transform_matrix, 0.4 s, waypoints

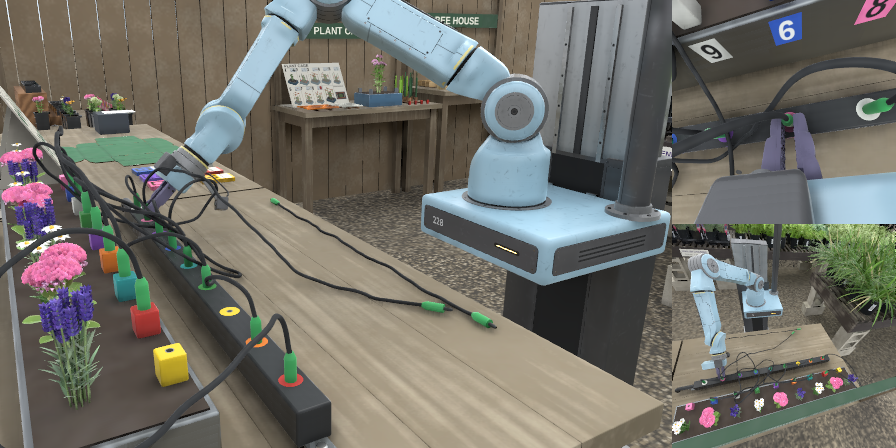R 679 -242 61, 72 1 -70, 1 -100 -1, 10. Base. Camera 886 800 352, -47 -83 -30, -87 49 0
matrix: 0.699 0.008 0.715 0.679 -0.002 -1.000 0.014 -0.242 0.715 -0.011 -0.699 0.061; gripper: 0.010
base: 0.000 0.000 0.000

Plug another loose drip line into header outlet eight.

matrix: 0.701 0.009 0.713 0.679 -0.003 -1.000 0.014 -0.242 0.713 -0.012 -0.701 0.062; gripper: 0.024
